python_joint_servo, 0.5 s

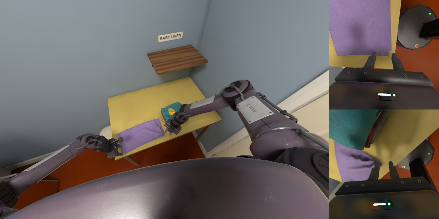R joints 70 23 -132 74 -22 7 -171, 434 -98 40, -3 33 -94, -69 -69 -22, 27. L joints 23 53 -64 85 -47 -19 19, 364 260 36, 3 -20 -98, -99 -16 0, 45. Torso joints 943. Base. Camera 126 -11 842, 54 -10 -83, -18 -98 0
right.servo_j([1.229, 0.406, -2.310, 1.285, -0.390, 0.124, -2.989])
right.gripper.move(0.027)
left.servo_j([0.394, 0.933, -1.110, 1.489, -0.823, -0.338, 0.325])
left.gripper.move(0.045)
torso.move(0.943)
base.move(0.000, 0.000, 0.000)

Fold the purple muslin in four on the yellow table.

right.servo_j([1.300, 0.476, -2.269, 1.423, -0.481, 0.056, -2.849])
right.gripper.move(0.038)
left.servo_j([0.387, 0.967, -1.061, 1.560, -0.890, -0.379, 0.506])
